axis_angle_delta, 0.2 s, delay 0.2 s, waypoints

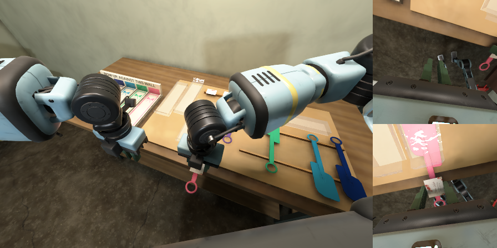R 395 -74 32, 2 -1 -100, -48 -88 0, 41. L 431 116 78, -1 0 -100, -48 -88 1, 14. Base. Head -8 49. Camera 217 -11 443, 65 -9 -75, -14 -99 0

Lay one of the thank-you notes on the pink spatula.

right position: 0.0 0.0 -1.0; rotation: 0.58 -0.81 -0.06 0.2; gripper: 4.7
left position: 0.0 0.0 0.0; rotation: -0.62 -0.76 -0.20 0.1
base: 0.1 0.0 0.0
